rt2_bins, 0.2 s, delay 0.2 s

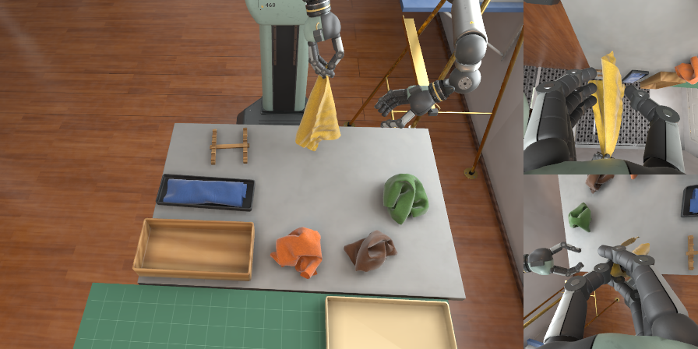R 584 117 1150, 39 24 -89, 0 -97 -26, 0, tips 0 2 142, 23 -7 143, 0 14 150, -23 -8 143. L 578 307 961, 0 -76 -65, 100 0 1, 39, tips 0 29 145, 23 -28 146, 0 -27 147, -23 -28 147. Base. Camera 1381 -3 1870, -54 -5 -84, -4 100 -4

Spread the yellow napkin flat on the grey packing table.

0 128 128 128 128 128 128 255 128 128 128 128 128 128 128 128 128 128 128 128 128 128 128 128 128 128 176 128 128 128 128 128 128 128 128 128 128 128 128 128 128 128
